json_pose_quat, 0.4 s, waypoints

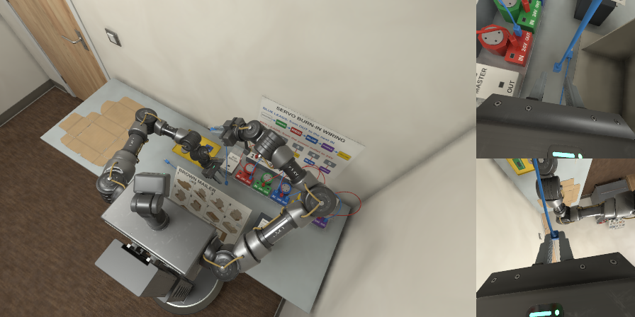R 451 34 550, 0 82 -57, -100 0 0, 14. L 449 2 116, 2 -63 -78, -100 -3 0, 34. Base. Camera -38 -296 1404, 44 20 -88, 51 -86 6
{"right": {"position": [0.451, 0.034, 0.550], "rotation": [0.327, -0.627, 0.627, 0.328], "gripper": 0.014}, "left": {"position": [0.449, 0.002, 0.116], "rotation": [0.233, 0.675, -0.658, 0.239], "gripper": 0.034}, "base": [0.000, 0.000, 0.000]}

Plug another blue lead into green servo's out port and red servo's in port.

{"right": {"position": [0.450, 0.035, 0.550], "gripper": 0.000}, "left": {"position": [0.449, -0.026, 0.111], "rotation": [0.238, 0.677, -0.652, 0.246]}}
